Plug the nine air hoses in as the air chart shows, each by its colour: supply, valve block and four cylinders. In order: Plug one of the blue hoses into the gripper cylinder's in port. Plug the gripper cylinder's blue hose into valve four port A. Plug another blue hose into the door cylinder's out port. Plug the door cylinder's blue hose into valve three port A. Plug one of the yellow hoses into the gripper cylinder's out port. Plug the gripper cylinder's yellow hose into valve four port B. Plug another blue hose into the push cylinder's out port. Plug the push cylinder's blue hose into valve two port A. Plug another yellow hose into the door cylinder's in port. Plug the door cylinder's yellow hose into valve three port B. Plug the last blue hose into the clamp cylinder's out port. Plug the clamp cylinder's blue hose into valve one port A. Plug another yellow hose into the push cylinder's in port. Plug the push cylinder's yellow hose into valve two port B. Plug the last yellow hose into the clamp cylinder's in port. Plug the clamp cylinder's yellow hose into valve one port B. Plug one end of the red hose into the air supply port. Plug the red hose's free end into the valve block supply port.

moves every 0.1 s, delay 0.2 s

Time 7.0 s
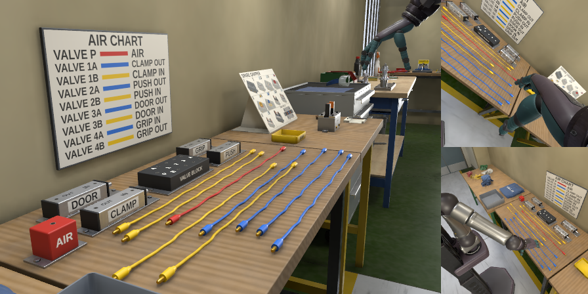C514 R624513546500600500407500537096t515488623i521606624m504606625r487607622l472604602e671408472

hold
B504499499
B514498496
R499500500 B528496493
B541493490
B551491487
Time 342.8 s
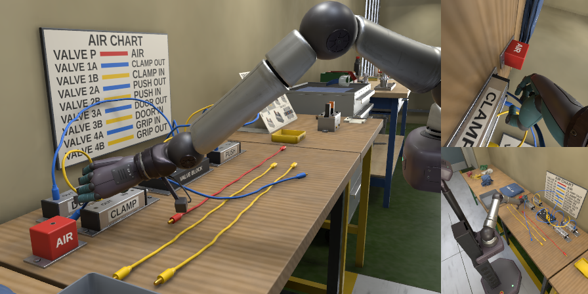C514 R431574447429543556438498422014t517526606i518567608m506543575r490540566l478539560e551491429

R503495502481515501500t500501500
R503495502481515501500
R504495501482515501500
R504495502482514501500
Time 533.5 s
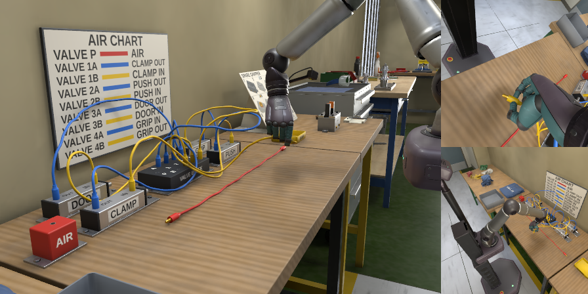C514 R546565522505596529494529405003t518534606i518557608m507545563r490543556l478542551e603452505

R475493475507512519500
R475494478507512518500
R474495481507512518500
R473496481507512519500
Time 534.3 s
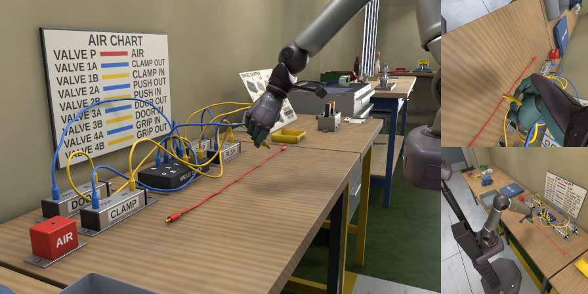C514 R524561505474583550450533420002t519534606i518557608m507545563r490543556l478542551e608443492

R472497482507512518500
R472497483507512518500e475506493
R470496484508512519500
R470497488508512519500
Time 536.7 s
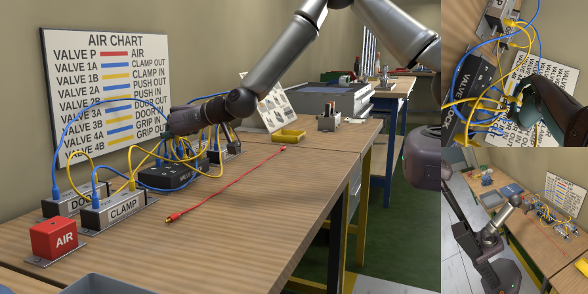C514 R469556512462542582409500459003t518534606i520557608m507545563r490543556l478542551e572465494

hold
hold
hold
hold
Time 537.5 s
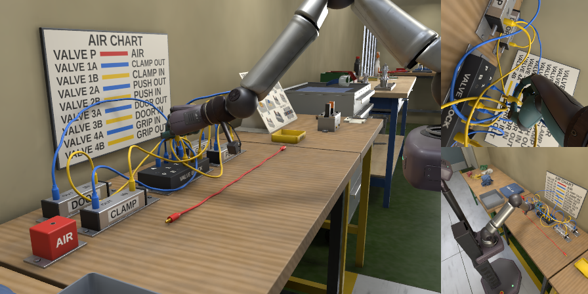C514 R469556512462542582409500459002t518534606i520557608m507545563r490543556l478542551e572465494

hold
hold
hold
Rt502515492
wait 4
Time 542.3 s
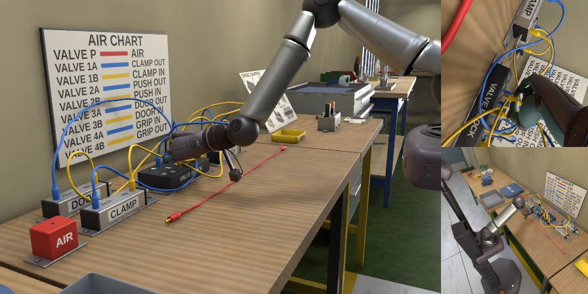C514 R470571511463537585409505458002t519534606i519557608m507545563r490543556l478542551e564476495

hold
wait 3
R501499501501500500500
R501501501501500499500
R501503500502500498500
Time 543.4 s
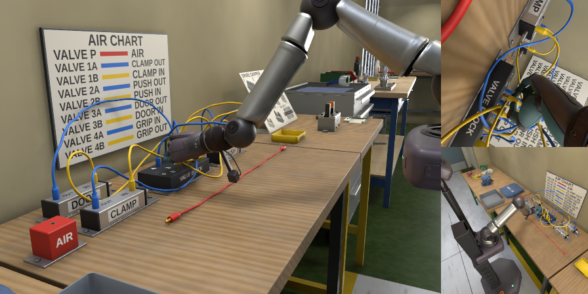C514 R469572513463534587410509458002t519534606i519557608m507545563r490543556l478542551e562477494

R501502500
R501503500
R502504500
R502505500
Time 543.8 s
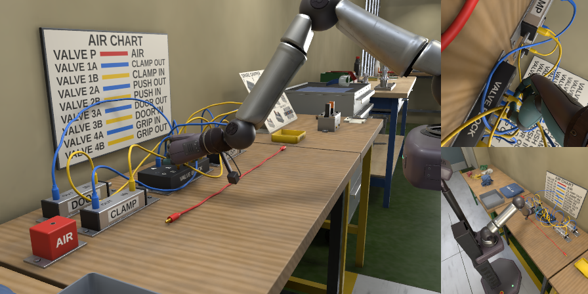C514 R469573513464534587410510458002t519534606i519557608m507545563r490543556l478542551e562477494

R502506500
R501499500500500500500
R502498500
hold
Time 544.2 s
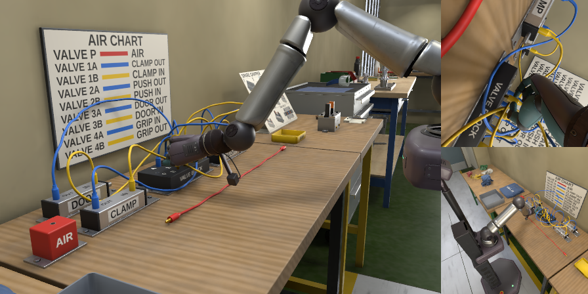C514 R469574513464534587410509458002t518534606i518557608m507545563r490543556l478542551e561478494

hold
hold
hold
R504502501t501518491i504481486
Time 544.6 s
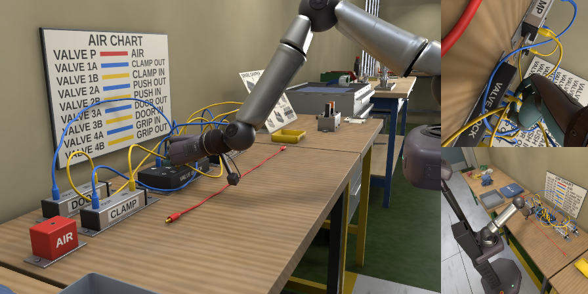C514 R469574513464534587409509459002t518534606i519557608m507545563r490543556l478542551e561478494

R505506502t502524485i506477480
R506509502i506476479
R506512502t503526484i507474478
R506513502
R507514502t503525484
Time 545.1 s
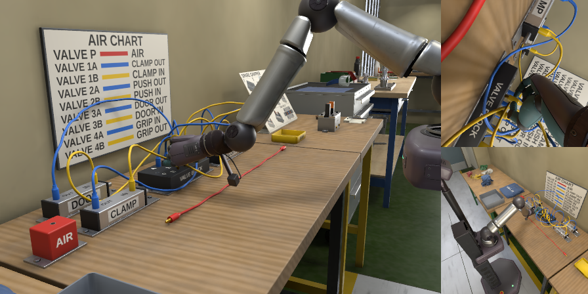C514 R469574513463533587409509459002t518535606i518558608m507545563r490543556l478542551e561478494

R507516502
R506517503t505524482i507473479
R506515503
hold
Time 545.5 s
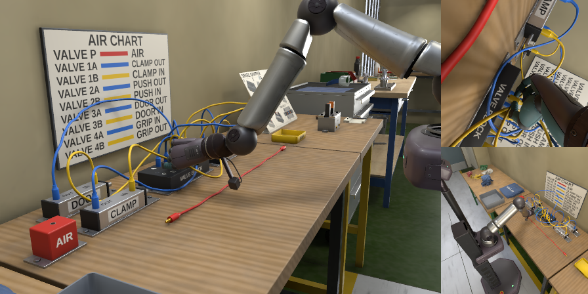C514 R470576513463533587409508459001t516537606i518559609m507545563r490543556l478542551e560480494

R504510502
R502506501
R501502500
R501500500
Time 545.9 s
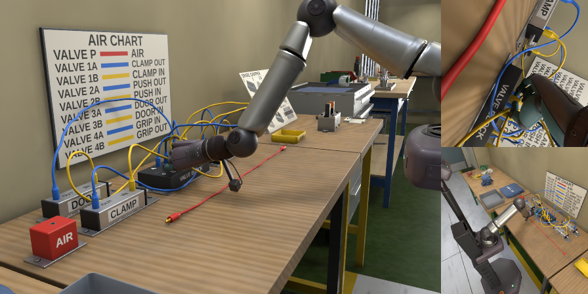C514 R470577513463533587409508459001t516537605i518560608m507545563r490543556l478542551e560481495

R501499501
hold
hold
R502498501
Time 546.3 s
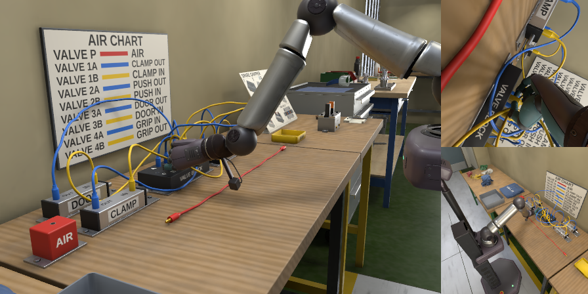C514 R470577513464534587409509458001t517537605i518559608m507545563r490543556l478542551e560480494

R501495501
hold
R501495500500500500500
hold
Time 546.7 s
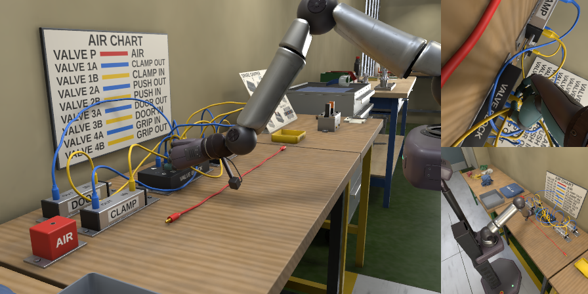C514 R470576513464534587410510458001t518536606i518559608m507545563r490543556l478542551e561479494

hold
R502499500
hold
hold
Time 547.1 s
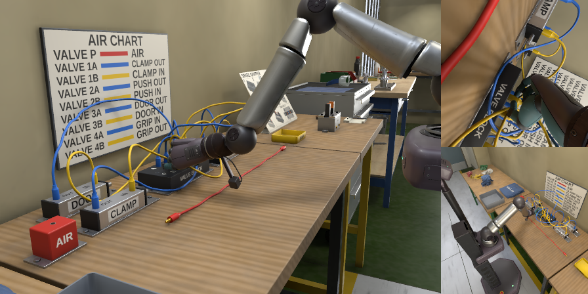C514 R470576513464534587410510458001t519536606i518559608m507545563r490543556l478542551e561479493

hold
R501499500500500500500t502524482
hold
hold
hold
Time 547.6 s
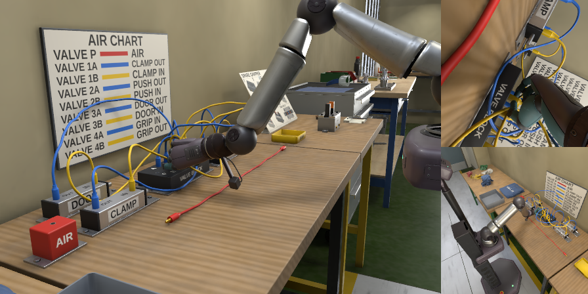C514 R470576513464533587410509458001t519536606i518559608m507545563r490543556l478542551e560479493

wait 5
Rt500515491i503483490
Rt500501499i500498499
Rt500498500i499502500
Rt500496501i499504499
Rt500491500i499508499m500499502r500499502l500499501
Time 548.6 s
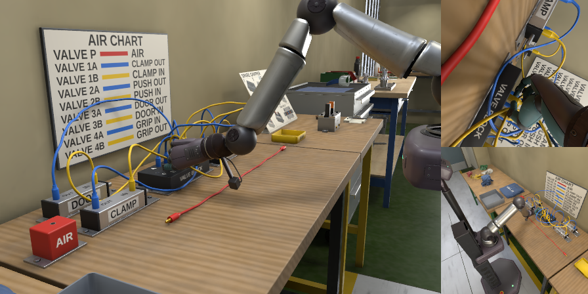C514 R470576513464533587410509458002t518536606i519559609m507545563r490543556l478542551e560479493

Rt499490500i499508499m500498506r500498504l500499504
Rt499495501i499504500m500498507r500499503l500498506
Rt499499500m500499507r500499506l501499505
Ri500499500m500500506l500500502
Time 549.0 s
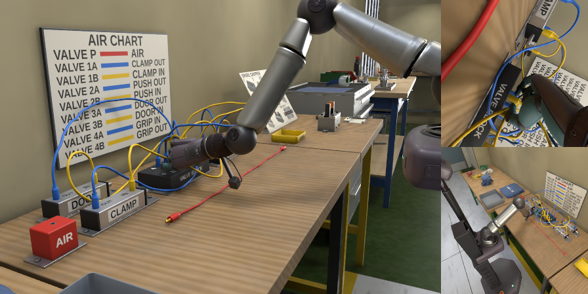C514 R470576513464534587410509458014t518527606i517567608m507544565r490542558l478541552e560479493

Rr500499505l500500502
R503497496r500500502l500500502
R507491487r500500502
R511484477497501500500
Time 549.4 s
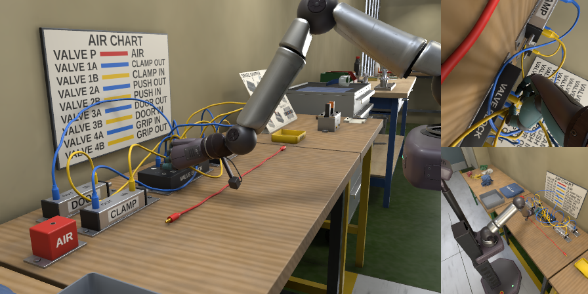C514 R470576513464534587410510458015t517526606i517568608m507543573r490540564l478540557e560479493

R515480473492503501500
R517479473486506501500l501499501
R517480476482508501500
R517481478480508501500
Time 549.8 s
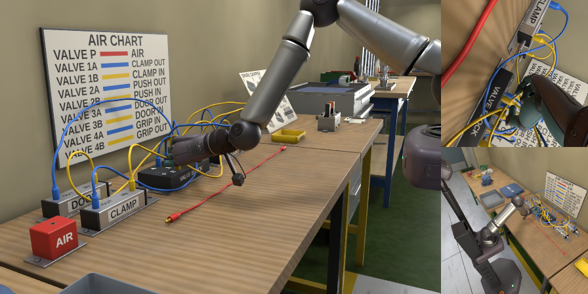C514 R472572507464537586409508459015t517526606i517568608m507543574r490540566l478540559e562474491

R517481480479509502500e520478503
R517482480479509502500
R517482480479509501500
R517483480479509501500
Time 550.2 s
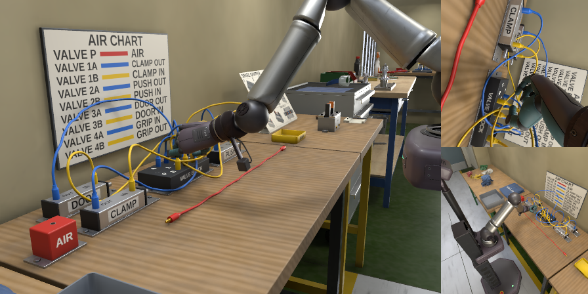C514 R479565497473558577405496469015t517526606i517568608m507543574r490540566l479539560e570463490

R518484480479509501500
R518485479479509501500
R516485479479509501500
R514486477479509501500e518487501
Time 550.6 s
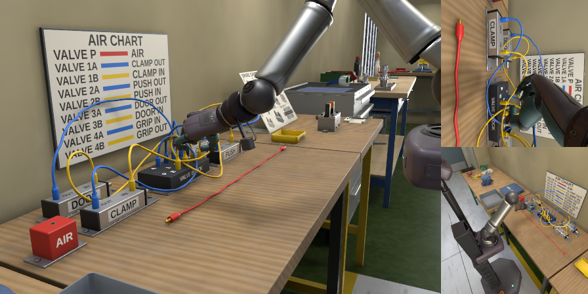C514 R485561489479575562402488481015t517526606i517568608m507543574r490540566l479539560e578456490

R511487476479509502500
R507489475479509502500
R502492474479509501500
R496494473479508501500
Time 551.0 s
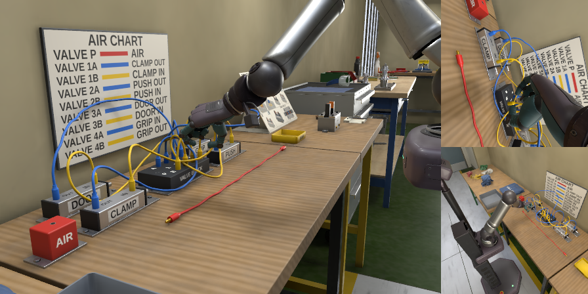C514 R489557481483587546401484494015t517526606i517568608m507543574r490540566l479539560e583453490

R491497474479508501500
R489502476479509502500
R488508478479509502500
R488514481479509502500
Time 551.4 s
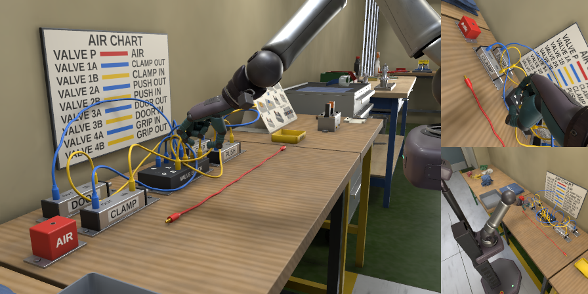C514 R488555470485597521402483511015t517526606i517568608m507543574r490540566l479539560e583453490

R489519485479509501500
R490523489479509501500e485527522
R492526492479508502500
R493528494479508502500
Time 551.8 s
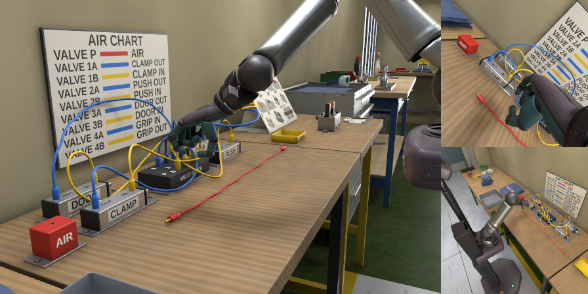C514 R484560463485599500404485524015t517526606i517568608m507543574r490540566l479539560e579458494

R493529495479509502500
R494528495480509502500
R495526495481508502500
R496521497484506502500
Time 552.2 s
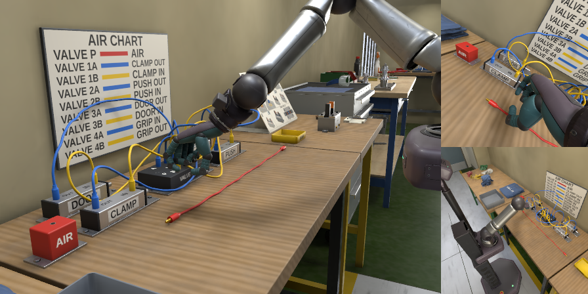C514 R480569459482596477408491537015t517526606i517568608m507543574r490540566l479539560e574469503

R497516498488505501500
R498510499492503501500
hold
hold
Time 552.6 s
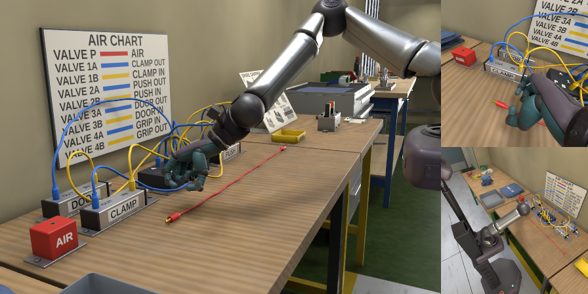C514 R478578457478589460411498546015t517526606i517568608m507543574r490540566l479539560e572481511

hold
R499505495500501500500
R497511490500502500500e489516498
R494518485500504500500e484523496
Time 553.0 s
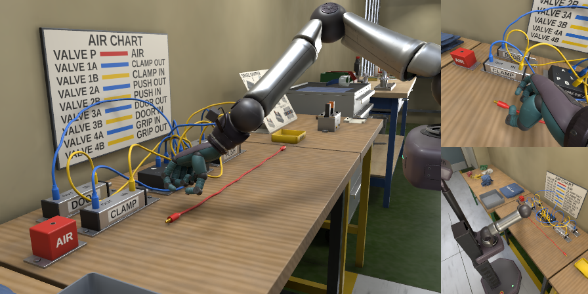C514 R478579457477587457412500547015t517526606i517568608m507543574r490540566l479539560e572484513

R493521484500504500500e482526494
R494522486500503500500e483525494
R497521490500502500500e487522496
R499517495e492518499
